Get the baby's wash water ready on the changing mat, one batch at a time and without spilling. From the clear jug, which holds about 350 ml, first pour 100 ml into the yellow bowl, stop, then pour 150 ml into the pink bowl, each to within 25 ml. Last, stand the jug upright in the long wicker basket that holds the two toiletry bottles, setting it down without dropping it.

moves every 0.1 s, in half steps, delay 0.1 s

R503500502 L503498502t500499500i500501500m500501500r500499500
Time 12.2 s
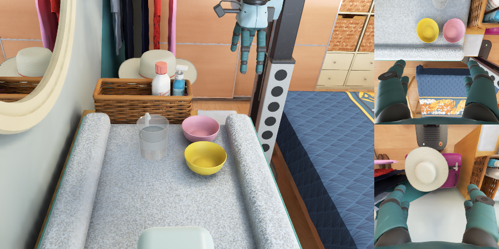C535 R483569595500600500505500400112t519434631i519566631m481566631r481434631e505526667 L539583445500600500495500600112t519566631i519434631m481434631r481566631e594533499

L498502503t500495501i500507502m500507502r500493502
L488506503499498502500t500483505i500526506m500526506r500474506
L469516505499496504500t500493502i500511503m500511503r500489503
L451526506499492509500t500482503i500528503m500528503r500472503
L428540507498490513500t500501499i500499499m500499499r500501499
L407552509497486515500t500489501i500517500m500517500r500483500
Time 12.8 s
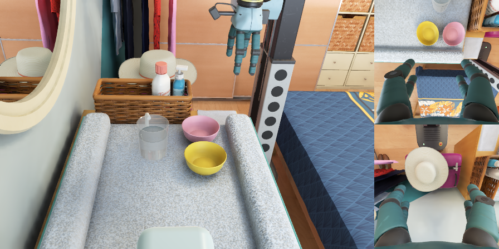C535 R483569594500600500505500400112t519434631i519566631m481566631r481434631e505526667 L535585445499600500493500600085t519553635i519452636m481452636r481548636e593534497

L391560510497484518500t500513496i500481495m500481495r500519495
L380566512496482519500
L375568513495482521500
R502498504 L375570513495482521500
L379572511496484522500i500496499m500496499r500504499
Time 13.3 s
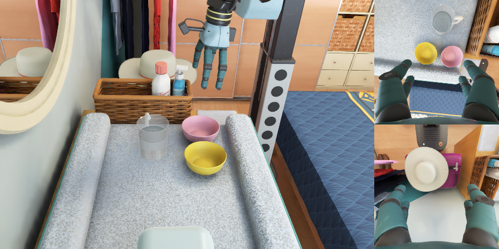C535 R483569594500600500505500400112t519434631i519566631m481566631r481434631e505526667 L513597446488599497482501598101t519560632i519443632m481443632r481557632e583541492

L387574509498484520500
L403572508497486518500
L421566507497488515500
L445556505496490512500
L466544503
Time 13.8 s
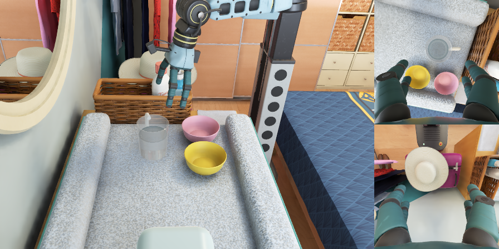C535 R483569595500600500505500400112t519434631i519566631m481566631r481434631e505526667 L491612447477597494472500596107t519562631i519439631m481439631r481561631e572554487

L484528501
hold
L499504502
L502500501499500502500
hold
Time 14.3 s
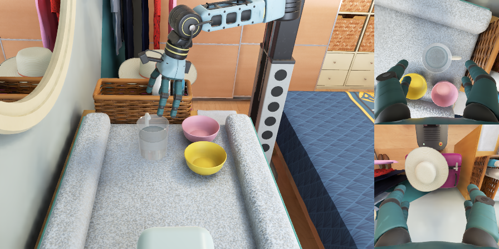C535 R483569595500600500505500400112t519434631i519566631m481566631r481434631e505526668 L486618447474596492469500595107t519562631i519439631m481439631r481561631e569559487

L503498502
hold
L502500504
L500506503
L496518502
L492536501500498500500
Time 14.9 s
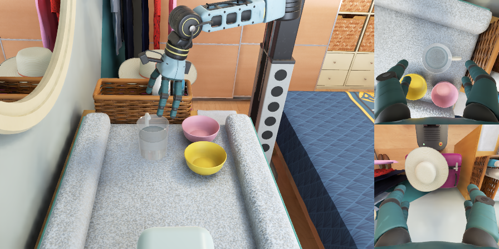C535 R483569595500600500505500400112t519434631i519566631m481566631r481434631e505526667 L486618447474596492469500595107t519562631i519439631m481439631r481561631e569558487

L487552501
L486562499
L484568498499498502500
L484566498
L484562498
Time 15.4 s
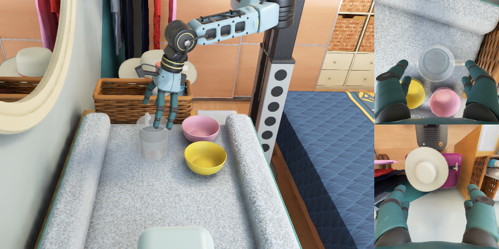C535 R483569595500600500505500400112t519434631i519566631m481566631r481434631e505526667 L484628447474596492468499595107t519562631i519439631m481439631r481561631e565564487

L487554498
L488544499
L493534500
L496522502
L499512502
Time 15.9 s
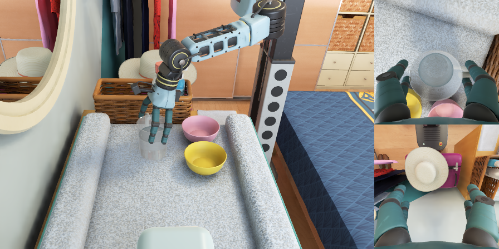C535 R483569595500600500505500400112t519434631i519566631m481566631r481434631e505526668 L480640446474596491468500595107t519562631i519439631m481439631r481561631e560572489

hold
hold
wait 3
L505496504
L505494506
hold
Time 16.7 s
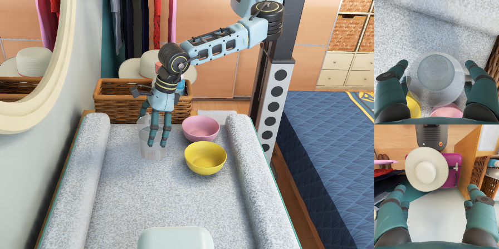C535 R483569595500600500505500400112t519434631i519566631m481566631r481434631e505526667 L480641445474596491468500595107t519562631i519439631m481439631r481561631e560573489

hold
hold
hold
Lt500495500i500505500m500504500r500496500
hold
Lt500495500m500504500r500496500
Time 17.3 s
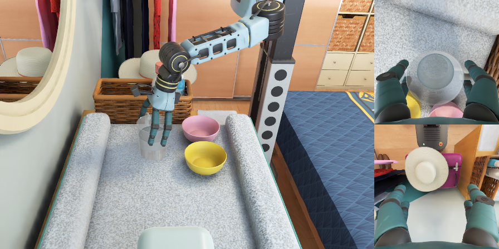C535 R483569595500600500505500400112t519434631i519566631m481566631r481434631e505526667 L480641446474596491468500595099t519558631i519442631m481441631r481559631e560572488

Lt500495500i500504500m500504500r500496500
Lt500495500i500504500m500504500r500496500
Lt500495500i500504500m500504500r500496500
Lt500495500i500504500m500504500r500496500
Lt500495500i500504500m500504500r500496500
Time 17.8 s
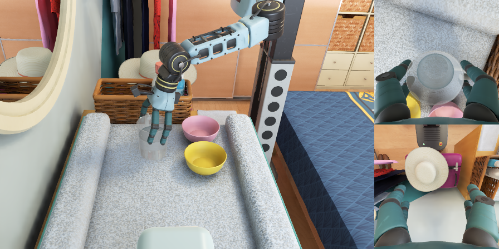C535 R483569595500600500505500400112t519434631i519566631m481566631r481434631e505526667 L480641446474596491468500595088t519551631i519447631m481446631r481554631e560572488

Lt500495500i500504500m500504500r500496500
Lt500495500i500499500m500504500r500496500
Lt500495500m500504500r500496500
Lt500499500m500499500r500496500
Lt500501500r500496500
Lr500496500
Lr500496500
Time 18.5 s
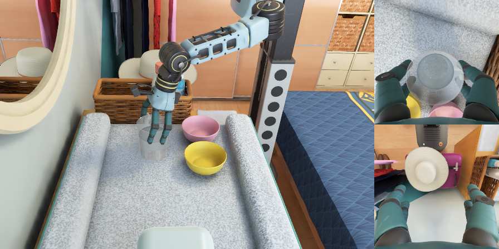C535 R483569595500600500505500400112t519434631i519566631m481566631r481434631e505526668 L480641446474596491468500595083t519546631i519447631m481448631r481546631e560572488

Lr500501500
Lt500486500i500521501m500521501r500480499
Lt500472496i500543495m500543494r500459491
Lt500463491i500556486m500557485r500445481
hold
L503494502
L503488502i500552487
